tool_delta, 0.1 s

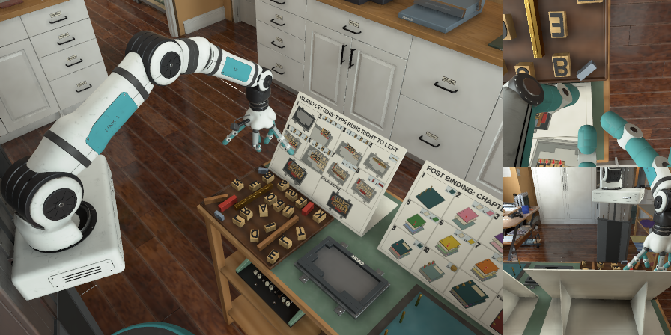R -14 911 1094, 0 100 0, 28 0 96, 29, tips 0 -25 146, 112 -37 129, 12 17 146, -12 17 146, -111 -36 131. Base. Camera 1057, -3 68 73, 100 5 0

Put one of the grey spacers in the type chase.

R500501521500500500497t500502500i501500500m500499500r500499500l500500500 B500500500
